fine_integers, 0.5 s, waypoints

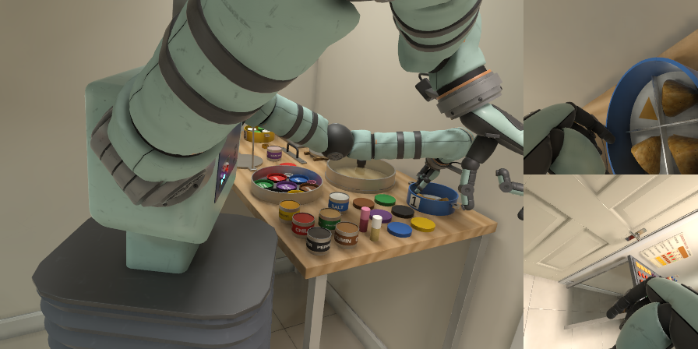R 442 -180 306, -6 -20 -98, 96 -26 0, 28, tips 12 11 105, 12 67 105, 6 36 62. L 552 469 50, -39 10 -92, -25 -97 0, 29, tips 13 -11 105, 13 -68 106, 6 -36 62. Base. Camera 219 -611 503, -10 92 -38, 99 12 3
44192,-18009,30594,23886,18218,-2611,2834,1248,1069,10462,1238,6693,10530,558,3633,6184,55229,46877,5014,-30026,3835,6286,2898,1252,-1061,10467,1252,-6792,10570,562,-3647,6187,0,0,0

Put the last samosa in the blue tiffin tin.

44180,-18025,30594,23881,18214,-2608,2892,1245,978,10461,1241,6636,10532,560,3634,6195,58536,45531,22406,-26597,11986,5596,2851,1257,-1085,10468,1251,-6729,10571,563,-3657,6169,-5,6,0
